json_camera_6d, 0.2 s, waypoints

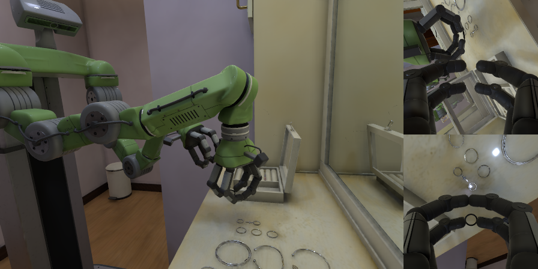R 82 148 530, 6 95 29, -85 20 -48, 0, tips 18 -8 130, 18 4 130, -18 16 131, -18 -16 131. L 35 69 636, 59 62 -52, -11 70 71, 12, tips 18 14 131, 18 -14 131, -18 -14 131, -18 14 131. Camera 311, -5 -98 -20
{"right": {"position": [0.082, 0.148, 0.530], "rotation": [0.520, 0.218, -0.826, -0.852, 0.203, -0.483], "gripper": 0.000, "thumb": [0.018, -0.008, 0.130], "index": [0.018, 0.004, 0.130], "middle": [-0.018, 0.016, 0.131], "ring": [-0.018, -0.016, 0.131]}, "left": {"position": [0.035, 0.069, 0.636], "rotation": [-0.802, 0.361, -0.476, -0.106, 0.698, 0.708], "gripper": 0.012, "thumb": [0.018, 0.014, 0.131], "index": [0.018, -0.014, 0.131], "middle": [-0.018, -0.014, 0.131], "ring": [-0.018, 0.014, 0.131]}}

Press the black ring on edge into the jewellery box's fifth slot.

{"right": {"position": [0.057, 0.139, 0.539], "rotation": [0.402, 0.343, -0.849, -0.916, 0.162, -0.368], "gripper": 0.000, "thumb": [0.018, -0.006, 0.129], "index": [0.018, 0.002, 0.129], "middle": [-0.018, 0.012, 0.129], "ring": [-0.018, -0.012, 0.129]}, "left": {"position": [0.036, 0.081, 0.612], "rotation": [-0.801, 0.362, -0.476, -0.105, 0.699, 0.707], "gripper": 0.012, "thumb": [0.018, 0.014, 0.131], "index": [0.018, -0.014, 0.131], "middle": [-0.018, -0.014, 0.131], "ring": [-0.018, 0.014, 0.131]}}
